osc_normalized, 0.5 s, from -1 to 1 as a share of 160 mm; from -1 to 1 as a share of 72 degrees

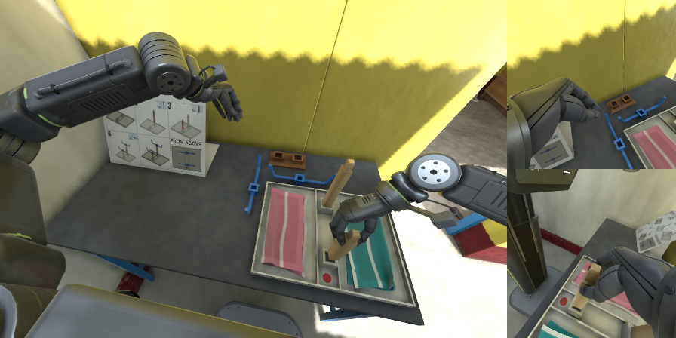R 317 -165 184, -40 -2 -91, -2 100 -1, 19, tips 13 23 105, 18 55 106, 4 55 106, -10 48 102, -23 49 92. L 523 131 326, 1 -43 -90, -100 -2 0, 0, tips 13 -37 105, 18 -45 106, 4 -42 105, -11 -42 102, -23 -44 92. Base. Camera 129 14 609, 63 12 -77, 19 -98 0

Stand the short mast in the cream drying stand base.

[0.005, -0.005, -0.123, 0.006, 0.009, -0.028, 0.90, 0.000, 0.000, 0.000, 0.000, 0.000, 0.000, 0.000, 0.000, 0.000, 0.000, 0.000, 0.000, 0.000, 0.000, 0.000, 0.000, 0.000, 0.000, 0.000, 0.000, 0.000, 1.00, 0.000, 0.000, 0.000, 0.000, 0.000, 0.000, 0.000, 0.000, 0.000, 0.000, 0.000, 0.000, 0.000, 0.000, 0.000, 0.000, 0.000, 0.000]
